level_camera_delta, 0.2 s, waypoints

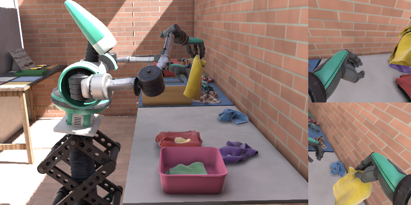R 211 191 1539, 34 90 26, 71 -43 56, 1, tips 15 36 125, 22 52 126, 1 52 126, -12 44 120, -27 49 109. L 171 349 1736, 22 71 -67, -97 20 -11, 19, tips 16 -32 123, 21 -65 125, 4 -67 125, -12 -69 121, -28 -70 109. Base. Camera 600, -1 27 96, 100 2 0

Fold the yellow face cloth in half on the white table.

R500500500500501500499t504540480i496475488m504487493r500499499l500500500 L510494476486508503509t500507502i500497501m500499500r500500500l500500500 B500500500
